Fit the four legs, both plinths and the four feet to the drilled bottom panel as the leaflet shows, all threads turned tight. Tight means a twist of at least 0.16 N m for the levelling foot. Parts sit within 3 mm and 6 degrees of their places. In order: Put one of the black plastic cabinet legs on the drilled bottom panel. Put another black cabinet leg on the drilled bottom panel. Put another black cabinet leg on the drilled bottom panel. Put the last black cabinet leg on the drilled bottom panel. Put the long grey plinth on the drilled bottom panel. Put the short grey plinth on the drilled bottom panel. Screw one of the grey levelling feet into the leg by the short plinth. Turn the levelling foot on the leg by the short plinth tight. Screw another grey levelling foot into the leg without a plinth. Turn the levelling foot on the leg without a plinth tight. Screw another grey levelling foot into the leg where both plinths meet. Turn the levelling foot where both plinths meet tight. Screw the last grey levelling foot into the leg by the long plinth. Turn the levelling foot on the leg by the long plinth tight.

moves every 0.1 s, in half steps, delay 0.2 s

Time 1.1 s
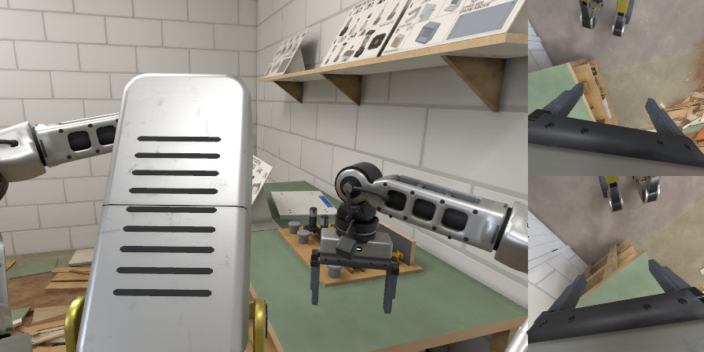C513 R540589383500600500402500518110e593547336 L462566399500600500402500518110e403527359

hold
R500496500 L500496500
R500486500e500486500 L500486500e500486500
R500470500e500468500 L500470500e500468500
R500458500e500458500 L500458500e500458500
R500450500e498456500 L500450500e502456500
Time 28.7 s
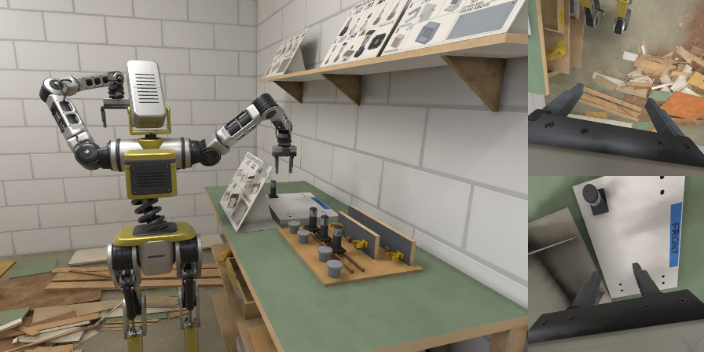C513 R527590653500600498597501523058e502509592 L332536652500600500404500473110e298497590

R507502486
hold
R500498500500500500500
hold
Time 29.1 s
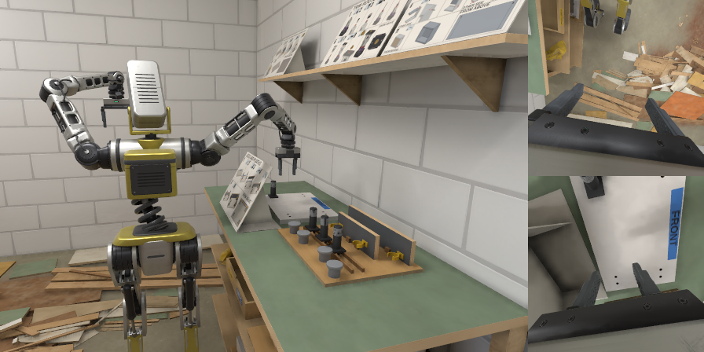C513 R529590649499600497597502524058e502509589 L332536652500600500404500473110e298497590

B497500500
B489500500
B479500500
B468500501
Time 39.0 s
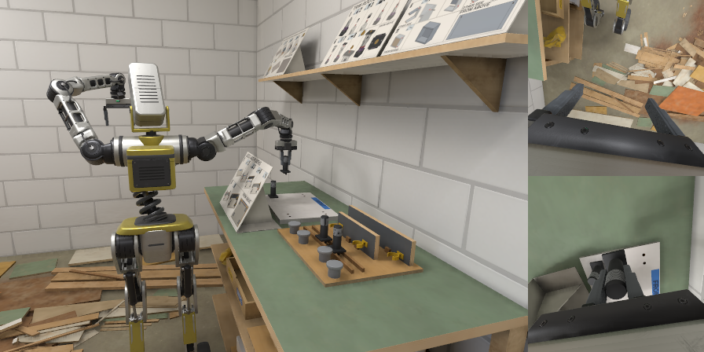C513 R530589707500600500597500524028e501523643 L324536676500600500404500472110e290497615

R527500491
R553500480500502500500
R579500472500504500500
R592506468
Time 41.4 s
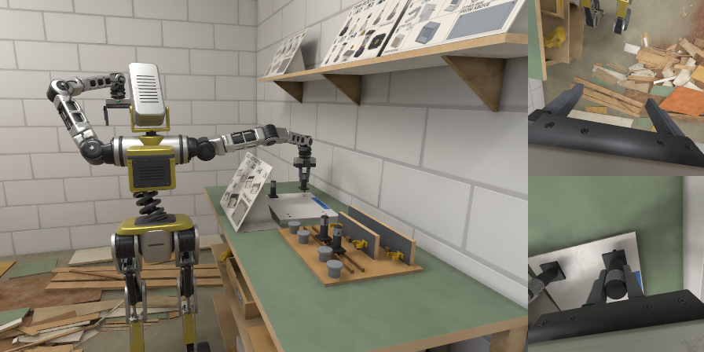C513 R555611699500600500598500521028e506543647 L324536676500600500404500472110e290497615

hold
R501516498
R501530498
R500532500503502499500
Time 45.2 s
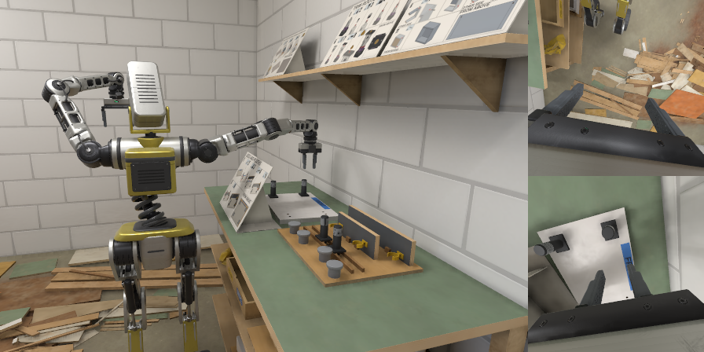C513 R560589682500600500598500520041e508535634 L328536660500600500404500472110e294497600

B443500500
B439500500
B436500499
B433500499
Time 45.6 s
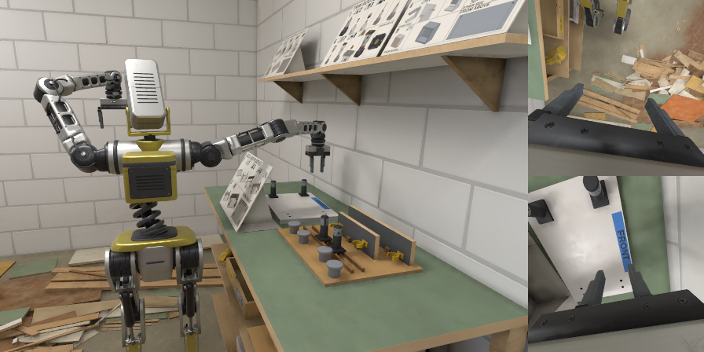C513 R567589658500600500598500520041e515535611 L335536636500600500404500472110e300497578

B431500500
B430500500
B429500500
B429500500
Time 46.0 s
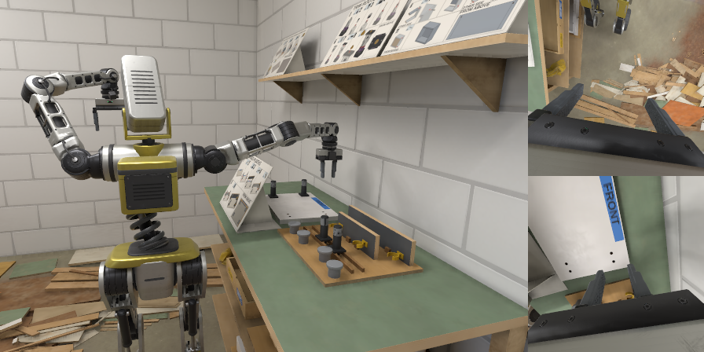C513 R576589629500600500598500520041e523535583 L344536607500600500404500472110e309497550

B430500500
B432500500
B435500500
B437500500
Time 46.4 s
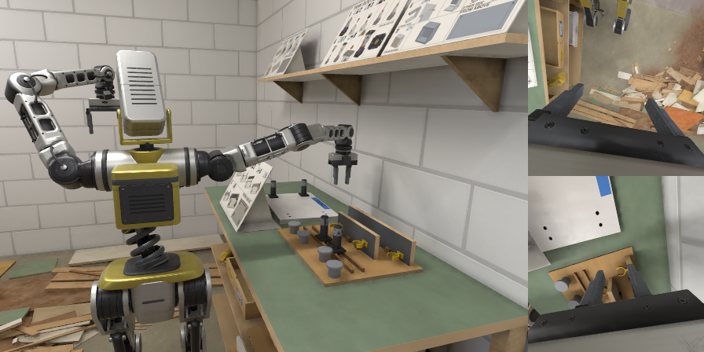C513 R585589599500600500598500520041e532535552 L353536577500600500404500472110e317497519

B440500500
B445500500
B450500500
B455500500
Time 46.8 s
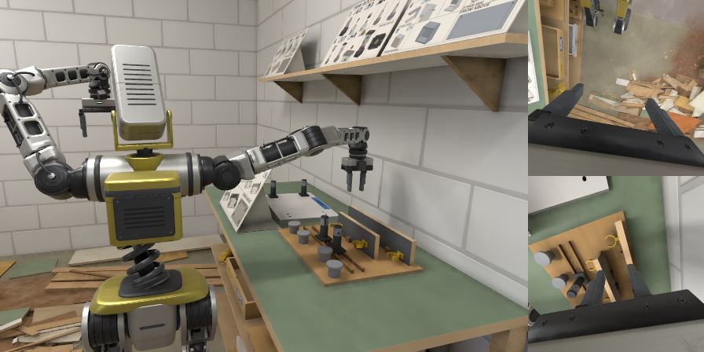C513 R592589572500600500598500520041e540535525 L360536551500600500404500472110e325497492

B460500500
B466500499
B472500499
B479500500
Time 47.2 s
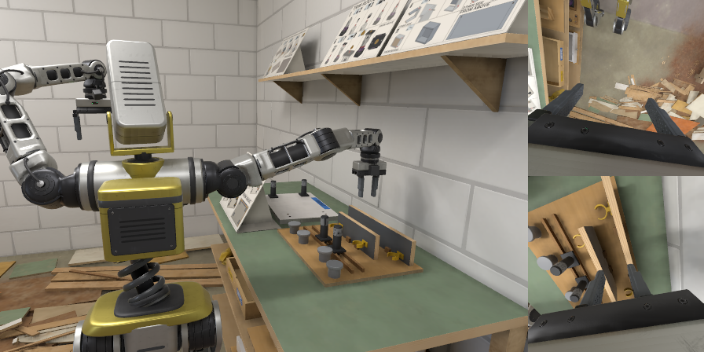C513 R598589552500600500598500520041e546535502 L366536530500600500404500472110e332497469

B486500501
B494500500
hold
hold
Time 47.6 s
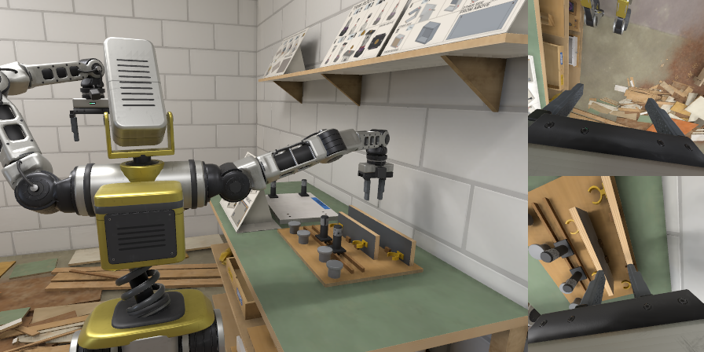C513 R600589546500600500598500520041e548535496 L368536524500600500404500472110e334497463

hold
hold
R481498488500498500518
R461498476e498450441
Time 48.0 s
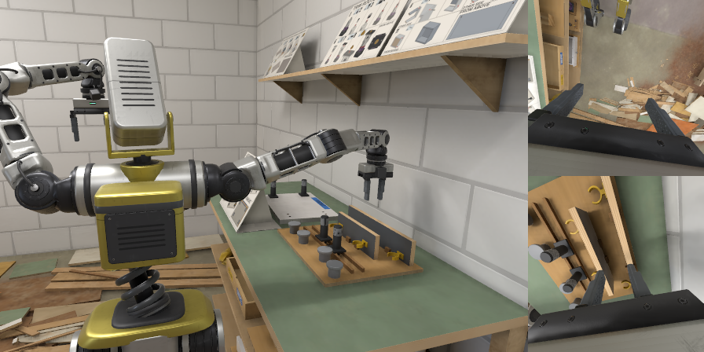C513 R600589546500600500598500520041e548535496 L368536525500600500404500472110e334497463

R443498463500496500500
R428500451500496500500
R419502446500496500500
R417502443500496500500
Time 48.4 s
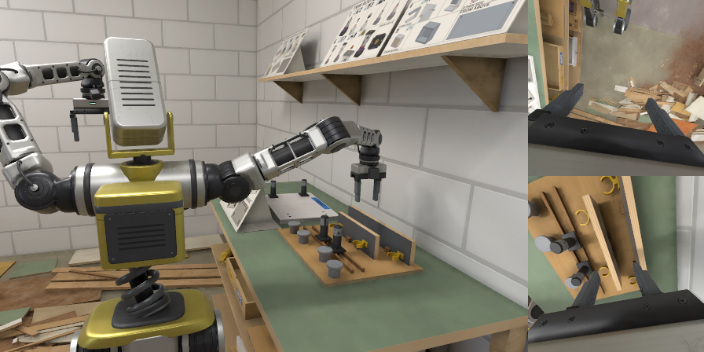C513 R588589538501600500597499523059e547522480 L368536525500600500404500472110e334497463

R414502444499494502500
R416506445499494502500
R436526459
R464550478499498502500
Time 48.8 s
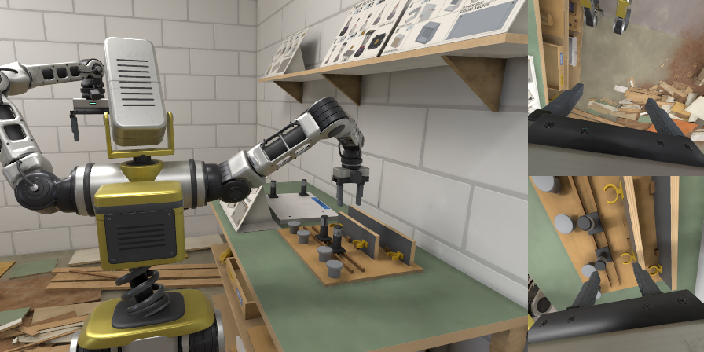C513 R572590527501600500597499526059e541513468 L368536524500600500404500472110e334497463

R487554494
R497542501
R500522500
hold
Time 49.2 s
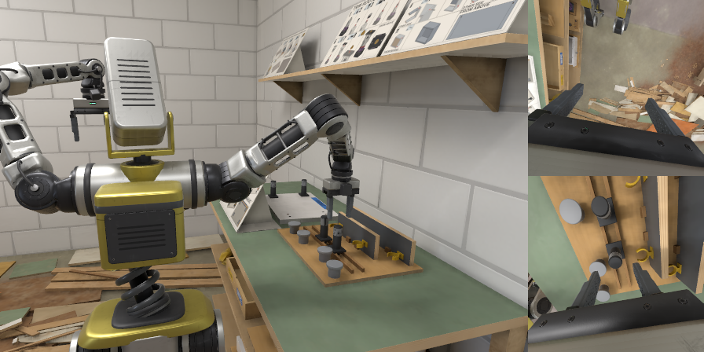C513 R565599523500600500596500527059e540511463 L368536525500600500404500472110e334497463

R500500500
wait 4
R499500502
hold
hold
R500522504500496500500
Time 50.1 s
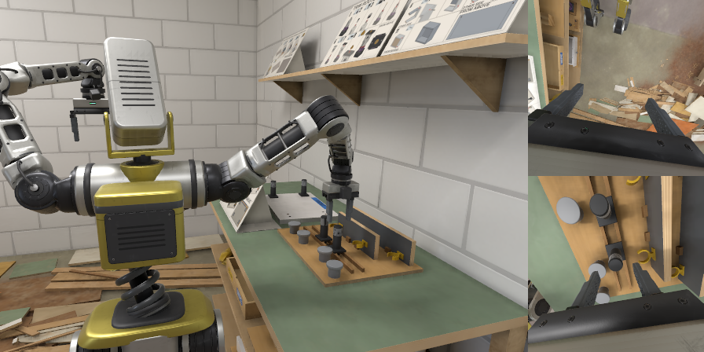C513 R565601523500600500596500527059e540512464 L368536524500600500404500472110e334497463

R499548506501494498500
R500562504
R499564502
R500552500
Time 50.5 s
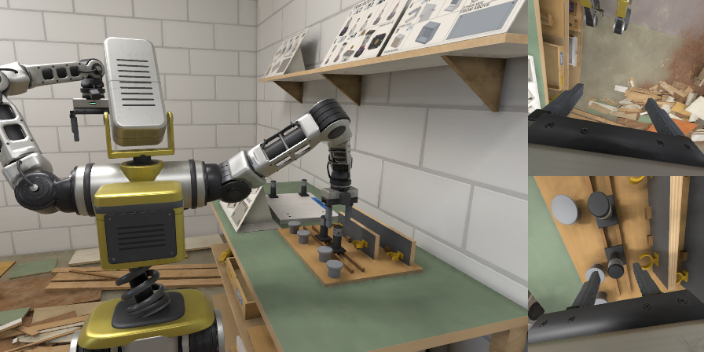C513 R565608524501600500596499529059e542514466 L368536525500600500404500472110e334497463

R500534500
R500516500502500501500
hold
hold
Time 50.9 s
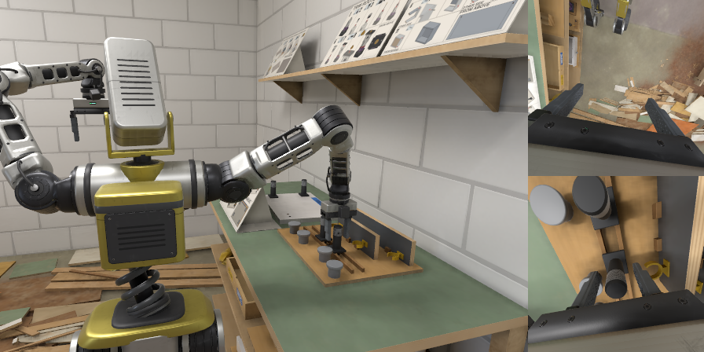C513 R565618524500600500596500529059e545519470 L368536525500600500404500472110e334497463

R500498500500500500460
R500500500500500500460
R500500500500500500460
R500500500500500500490
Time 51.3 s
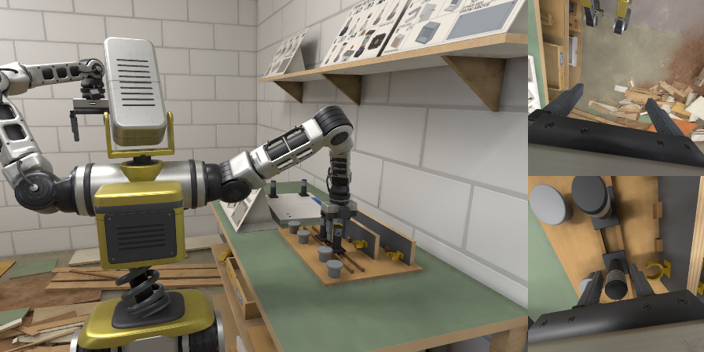C513 R565618524500600501596500529028e545519470 L368536524500600500404500472110e334497463

R500500500500500500490
R500500500500500500490
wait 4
R500474500
R500446500
R500420500
R501406503498500499500
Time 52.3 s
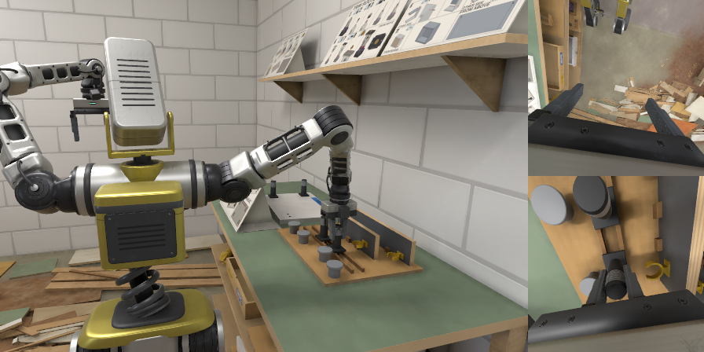C513 R565616524500600501596500529028e544518469 L368536525500600500404500472110e334497463

R513404515
R525416530499502502500
R542450554499504502500
R557484573500506500500
